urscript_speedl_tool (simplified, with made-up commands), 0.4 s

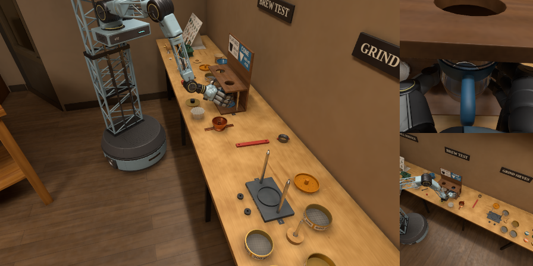R 179 866 1451, 87 44 21, 24 -1 -97, 90, tips 0 -59 176, 30 47 178, 0 55 178, -30 54 178. Base. Camera 1738, 0 63 77, 100 0 0

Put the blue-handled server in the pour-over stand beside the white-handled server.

speedl(in_tool([0.003, 0.000, 0.036, 0.00, 0.00, 0.00]), a=5)
rq_move(129)
set_thumb([0.000, -0.025, 0.003])
set_index([0.000, 0.011, 0.003])
set_middle([0.000, 0.017, 0.002])
set_ring([0.000, 0.017, 0.002])
set_base([0.000, 0.000, 0.000])
